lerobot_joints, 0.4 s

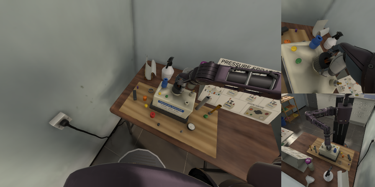R joints 102 56 -110 121 57 -59 66, 495 -159 205, -1 0 -100, 98 18 -1, 53, tips 13 7 105, 20 73 106, 5 73 105, -8 34 50, -18 33 45. Torso joints 647. Base. Camera 124 6 609, 59 8 -80, 12 -99 0
{"j1.pos": 102.1, "j2.pos": 55.9, "j3.pos": -110.3, "j4.pos": 120.7, "j5.pos": 56.7, "j6.pos": -58.6, "j7.pos": 66.2, "grip.pos": 66, "thumb_x.pos": 12.6, "thumb_y.pos": 7.2, "thumb_z.pos": 104.6, "index_x.pos": 19.9, "index_y.pos": 73.1, "index_z.pos": 105.6, "middle_x.pos": 5.4, "middle_y.pos": 72.9, "middle_z.pos": 105.2, "ring_x.pos": -8.4, "ring_y.pos": 33.6, "ring_z.pos": 50.4, "little_x.pos": -17.8, "little_y.pos": 33.2, "little_z.pos": 45.0, "t1.pos": 647.0, "forward.pos": 0.0, "left.pos": 0.0, "turn_left.pos": 0.0}

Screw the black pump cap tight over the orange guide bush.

{"j1.pos": 111.9, "j2.pos": 35.4, "j3.pos": -123.6, "j4.pos": 116.4, "j5.pos": 65.2, "j6.pos": -83.1, "j7.pos": 124.9, "grip.pos": 48, "thumb_x.pos": 15.0, "thumb_y.pos": 25.4, "thumb_z.pos": 102.5, "index_x.pos": 18.9, "index_y.pos": 63.3, "index_z.pos": 105.5, "middle_x.pos": 5.4, "middle_y.pos": 62.0, "middle_z.pos": 104.1, "ring_x.pos": -8.4, "ring_y.pos": 33.7, "ring_z.pos": 49.3, "little_x.pos": -17.7, "little_y.pos": 34.1, "little_z.pos": 43.3, "t1.pos": 648.5, "forward.pos": 0.0, "left.pos": 0.0, "turn_left.pos": 0.0}
